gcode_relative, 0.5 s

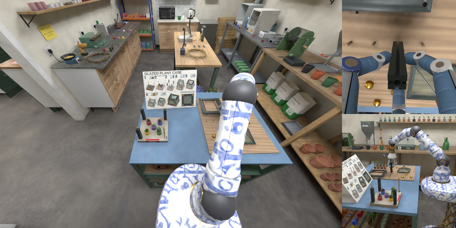R 553 -231 996, 4 1 -100, -47 -88 -3, 17, tips 0 -21 146, 14 8 146, -11 6 145. Base. Head 0 49. Camera 19 151 1605, 66 0 -75, 0 -100 0

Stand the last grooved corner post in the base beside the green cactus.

G91 G1 X-18.4 Y52.2 Z83.1 A-0.9 B0.9 C28.0 S0.8
M100 (thumb) 0.0 4.5 -1.9
M100 (index) -4.7 -3.8 -3.1
M100 (middle) 3.4 -2.4 -2.2
